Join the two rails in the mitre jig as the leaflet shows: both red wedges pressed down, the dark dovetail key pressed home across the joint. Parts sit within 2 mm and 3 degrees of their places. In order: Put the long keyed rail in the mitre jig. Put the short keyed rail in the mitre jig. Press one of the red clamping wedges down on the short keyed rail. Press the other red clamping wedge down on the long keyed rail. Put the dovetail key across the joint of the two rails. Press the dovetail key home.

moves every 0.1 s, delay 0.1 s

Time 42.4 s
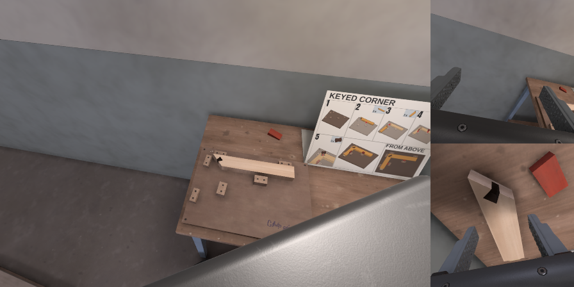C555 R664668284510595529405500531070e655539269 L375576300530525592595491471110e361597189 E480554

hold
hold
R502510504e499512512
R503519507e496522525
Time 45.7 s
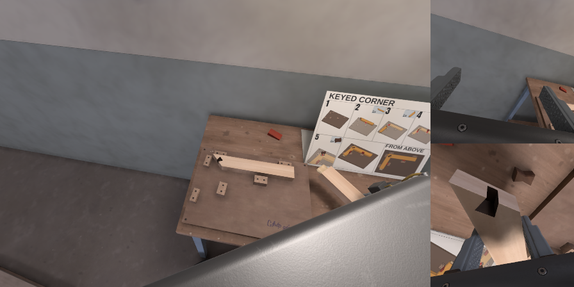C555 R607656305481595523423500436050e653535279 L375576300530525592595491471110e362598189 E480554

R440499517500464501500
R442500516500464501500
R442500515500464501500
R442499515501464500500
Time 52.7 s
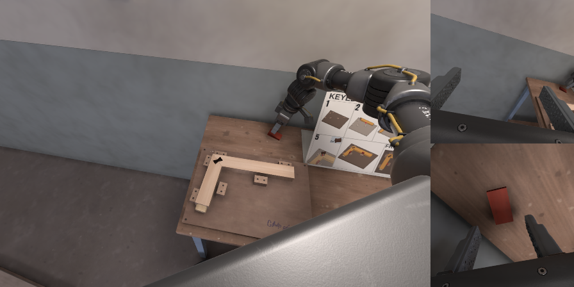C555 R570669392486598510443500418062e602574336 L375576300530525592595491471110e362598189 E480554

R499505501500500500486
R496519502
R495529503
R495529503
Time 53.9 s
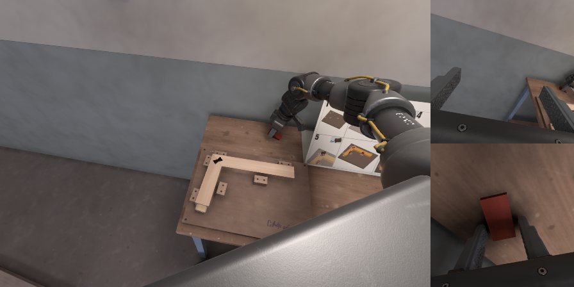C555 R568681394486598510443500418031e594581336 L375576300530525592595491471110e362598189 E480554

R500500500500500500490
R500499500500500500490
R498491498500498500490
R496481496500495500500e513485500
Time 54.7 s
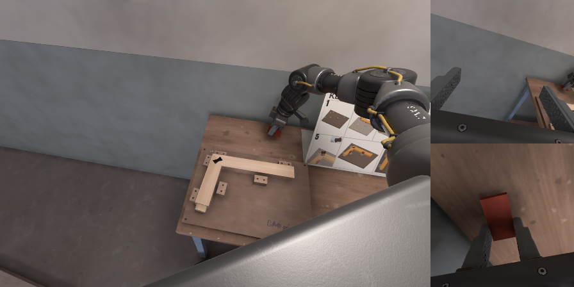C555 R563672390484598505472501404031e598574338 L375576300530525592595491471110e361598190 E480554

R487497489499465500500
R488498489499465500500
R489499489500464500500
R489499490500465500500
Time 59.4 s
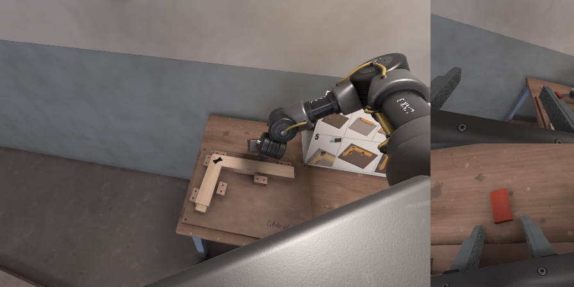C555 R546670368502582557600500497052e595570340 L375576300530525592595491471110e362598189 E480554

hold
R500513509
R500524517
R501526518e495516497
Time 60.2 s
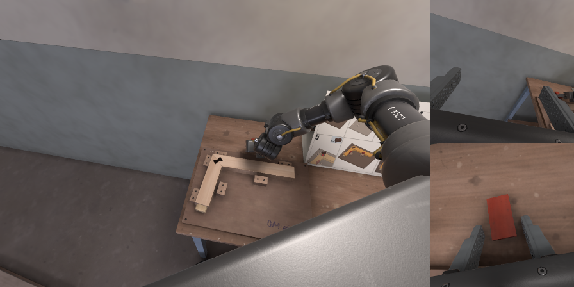C555 R547681375502582557600500497052e594577338 L375576300530525592595491471110e362598189 E480554

hold
hold
R500500500500500500460
R500500500500500500460
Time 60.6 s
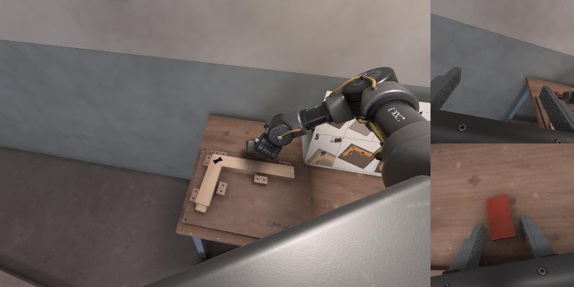C555 R547681375502582557600500497052e594577338 L375576300530525592595491471110e362598189 E480554

R500500500500500500460
R500500500500500500462
hold
hold
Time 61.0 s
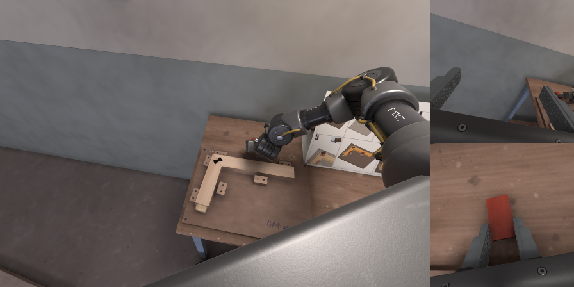C555 R547681375502582557600500497031e594577338 L375576300530525592595491471110e362598189 E480554

R500492500
R500478500
R498464498499504505500
R495455494497509514500
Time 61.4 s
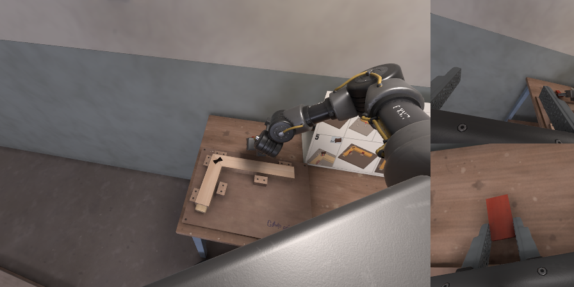C555 R546673374501582557600503495031e597573338 L375576300530525592595491471110e362598189 E480554

R490457488495514521500e529480492
R484465481494518526500e527485491
R479478476492520528500e522495490
R476487474490520529500e520502488
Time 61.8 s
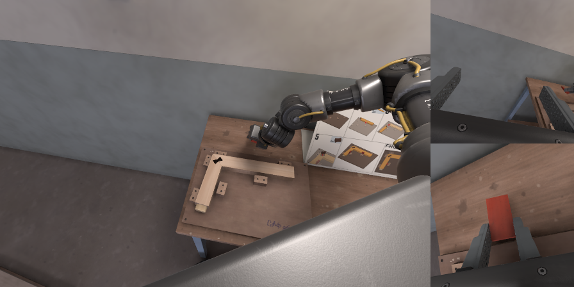C555 R540658368485584552589534471031e608567335 L375576300530525592595491471110e362598189 E480554

R475494473488519529500e519507487
R475495473487519528500e516508488
R475495475486519527500
R475495476485519527500
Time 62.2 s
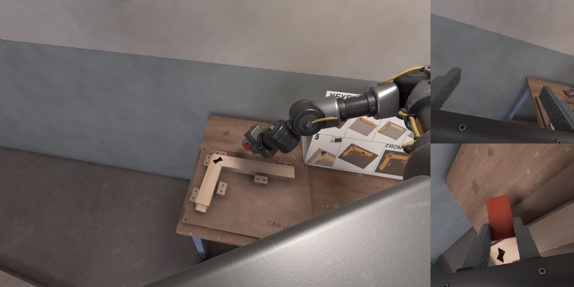C555 R529655355462582543554557438031e614570330 L375576300530525592595491471110e362598189 E480554

R474495476484519527500
R474495477483518525500
R474495475481518525500
R475494474480517525500e505512491
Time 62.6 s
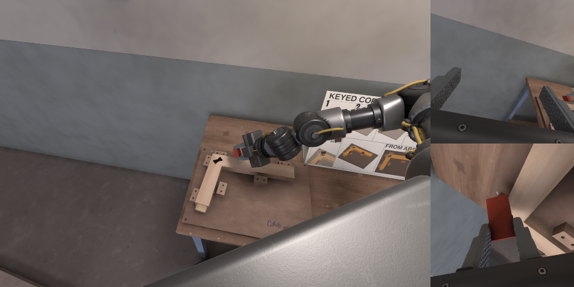C555 R519653347447576536519552417031e617576326 L375576300530525592595491471110e362598189 E480554

R477494471479516524500
R478493469479515523500
R480495467479514522500
R482496468480513520500
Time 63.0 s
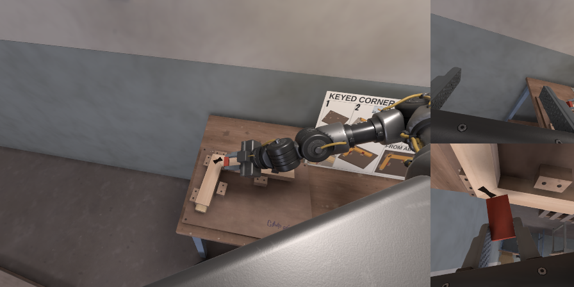C555 R509651333429564528482522404031e619582321 L375576300530525592595491471110e362598189 E480554

R484501470482510516500
R487509476486507512500
R491515483490504508500
R496518492
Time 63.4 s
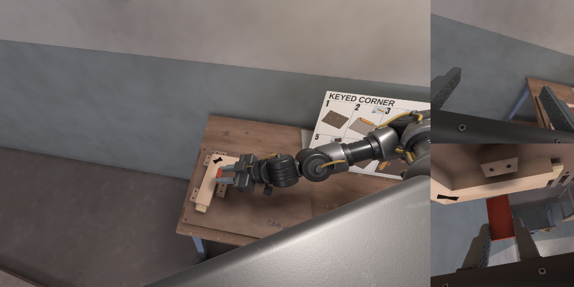C555 R505655324422557524471500404031e618590317 L375576300530525592595491471110e362598189 E480554

R498514497499501501500
R500507499
hold
hold
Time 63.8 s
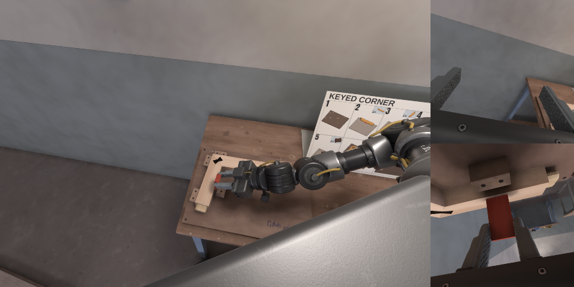C555 R505658324422557524471500404031e617593316 L375576300530525592595491471110e362598189 E480554

R500500500
R500501500
R500505500
R500509500e496502502
R500512500e495504502
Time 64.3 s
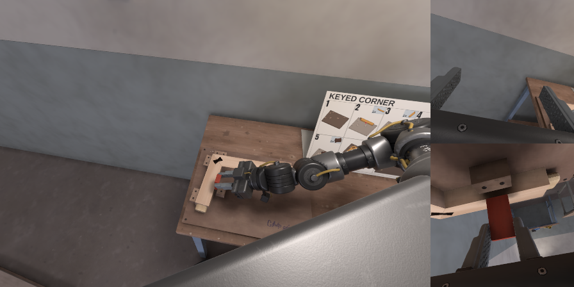C555 R504660324422557524471500404031e617594316 L375576300530525592595491471110e362598189 E480554

R499512500
R499512500
R499509500
R500507500
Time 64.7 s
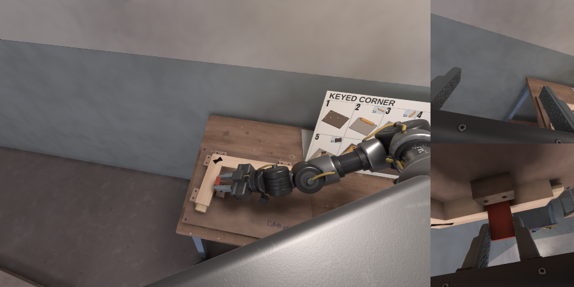C555 R504664324422557524471500404031e615596316 L375576300530525592595491471110e362598189 E480554

R500505500
R500503500
R500502501
hold
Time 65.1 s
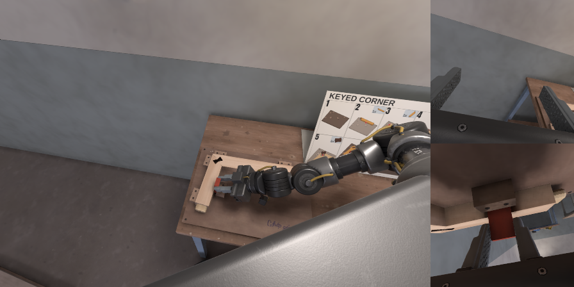C555 R504666324422557524471500404031e615596316 L375576300530525592595491471110e362598189 E480554

hold
R500500500500499500521
hold
hold
hold
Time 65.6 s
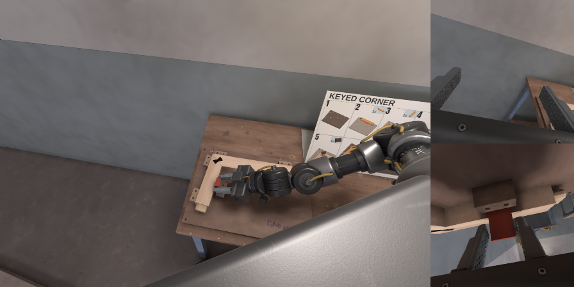C555 R504666324421557523471500404052e615596316 L375576300530525592595491471110e362598189 E480554

R500500500
hold
R500498500
R501485500
R507471503501500499500
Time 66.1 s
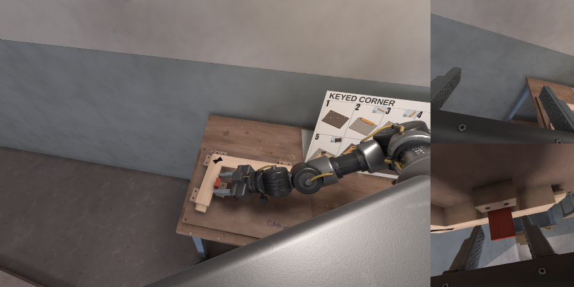C555 R504662324421557523472500404052e615595316 L375576300530525592595491471110e362598189 E480554

R525470510505498496500
R544478518510495493500
R557489522514492490500
R561497523516490488500e534461484
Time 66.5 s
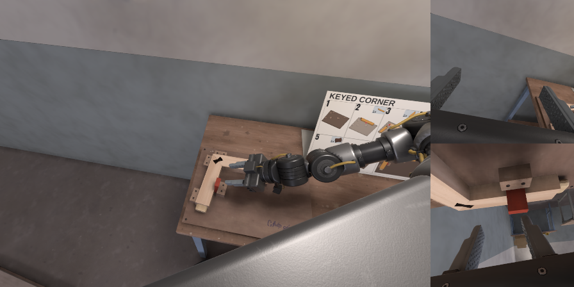C555 R520654330425561526478514404052e628581313 L375576300530525592595491471110e362598189 E480554

R564501519517489487500e531463481
R565503513518489486500
R565503504518488485500
R567502497519486483500
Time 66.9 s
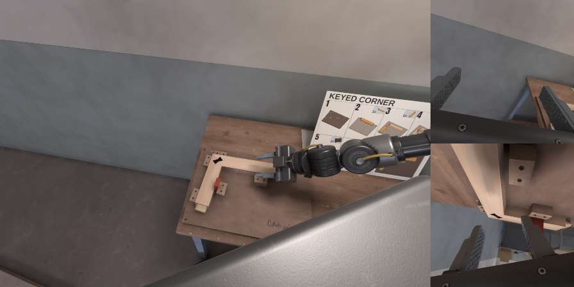C555 R550655335435569532503544410052e640567303 L375576300530525592595491471110e362598189 E480554

R566502489519485482500
R565502483519484481500
R563502480519484481500
R563502478518483480500
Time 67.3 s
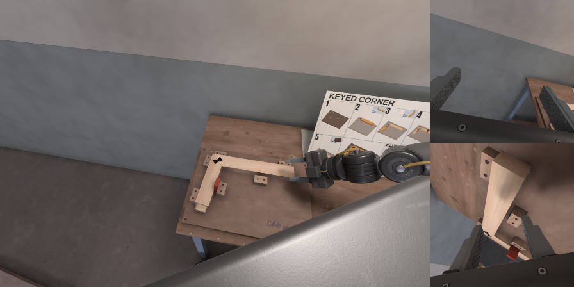C555 R573656330445575537531560426052e649555290 L375576300530525592595491471110e362598189 E480554

R563502477517482479500
R563502477517482479500
R562502476516482479500
R562502475515482478500e505481479
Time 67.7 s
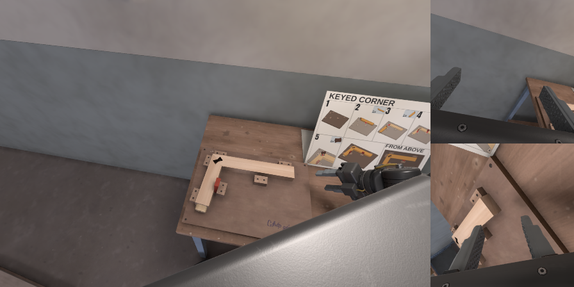C555 R602656319460580544569558457052e653544280 L375576300530525592595491471110e362598189 E480554

R560502472514482478500
R557501468513482478500
R553502460511482478500e500492498
R548502456510483479500e498503510
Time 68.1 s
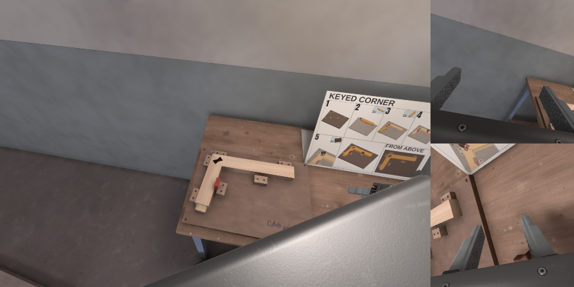C555 R623657307472582549590541483052e654538275 L375576300530525592595491471110e362598189 E480554

R541502450509484480500e496520519
R535503446508485481500e497536519
R528506446507487483500
R523510450506489485500e498556498
